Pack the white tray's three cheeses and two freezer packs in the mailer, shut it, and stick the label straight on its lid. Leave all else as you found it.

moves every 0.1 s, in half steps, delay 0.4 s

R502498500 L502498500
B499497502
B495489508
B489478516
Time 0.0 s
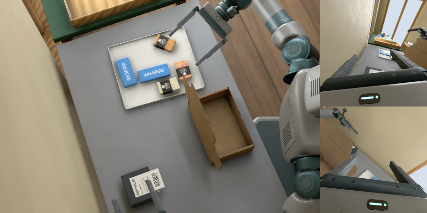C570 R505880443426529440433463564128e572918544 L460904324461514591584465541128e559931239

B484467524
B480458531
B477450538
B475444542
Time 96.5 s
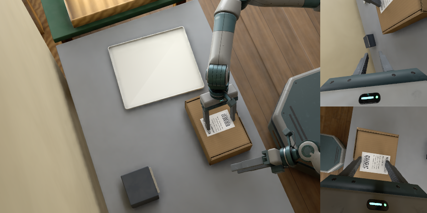C570 R541940395509594467407496464092e556878500 L549915344414550490550586506040e670867296

R483408551
R472420580
R463436600
R458450611
R457454615e511488583
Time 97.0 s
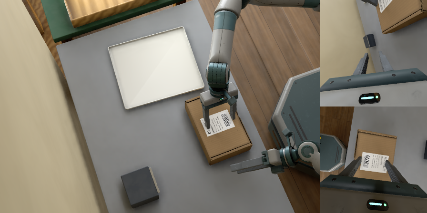C570 R540933397509594467407496464092e557873502 L549915344414550490550586506040e670867296

R457454617
R460456614
R465462603
R469468583
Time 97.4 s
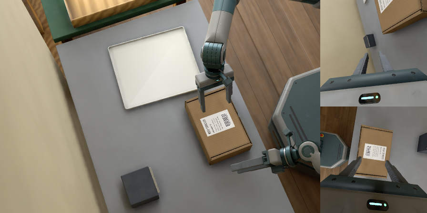C570 R533922414508594466407495464092e558871516 L549915344414550490550586506040e670867296

R481478553
R491488529
hold
hold
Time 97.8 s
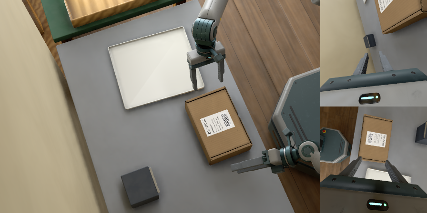C570 R527916430508594466407495464092e561869527 L549914344414550490550586506040e670867296

hold
hold
hold
hold
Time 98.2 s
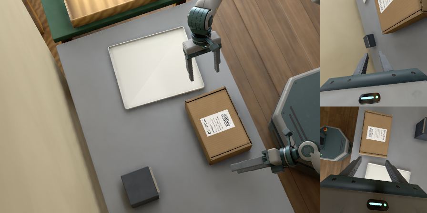C570 R525914435509594466407495463092e561869529 L549915344414550490550586506040e670867296

hold
hold
hold
hold
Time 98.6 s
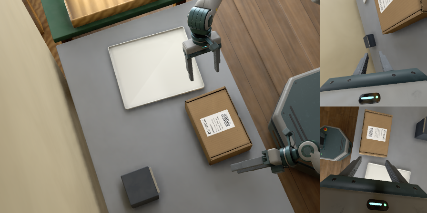C570 R525914435509594467407496464092e561869529 L549915344414550490550586506040e670867296

hold
hold
hold
hold
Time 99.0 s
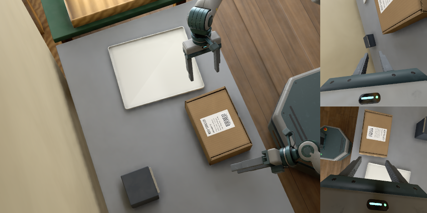C570 R525914435509594467407496464092e561869529 L549915344414550490550586506040e670867296

done
